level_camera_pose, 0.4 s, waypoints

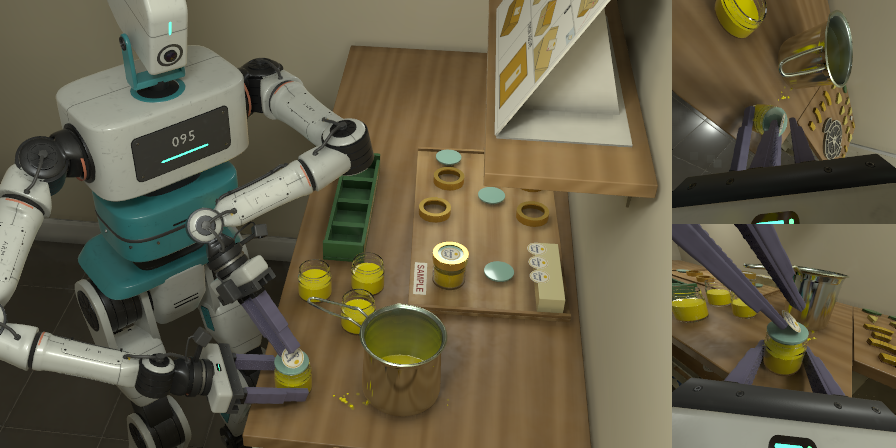R -88 1268 1171, 90 34 28, 29 0 -96, 67. L -100 1189 1176, 55 72 -43, 57 -69 -44, 21. Base. Camera 1290, -1 61 79, 100 1 0
R478817543590534528529500404067 L475797544555572457557431456021 B500500500

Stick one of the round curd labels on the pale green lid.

R478817543590534528529500404054 L475798544543583466566445448021
